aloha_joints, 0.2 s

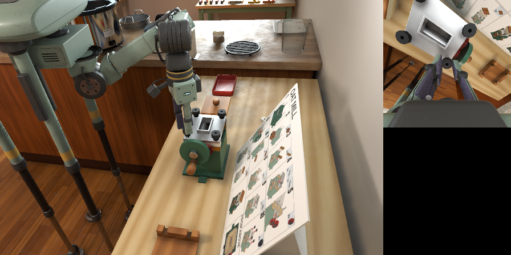R joints -17 115 76 94 -117 -101 -108, 619 -282 178, 0 0 -100, 43 -90 0, 23. Torso joints 618. Base. Camera 750 -908 645, -15 79 -60, 99 12 -9
[-0.297, 2.012, 1.319, 1.639, -2.036, -1.768, -1.887, 0.19, 0.618, 0.000, 0.000, 0.000]

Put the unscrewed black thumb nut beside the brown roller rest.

[-0.299, 2.020, 1.327, 1.639, -2.044, -1.760, -2.406, 0.12, 0.619, 0.000, 0.000, 0.000]
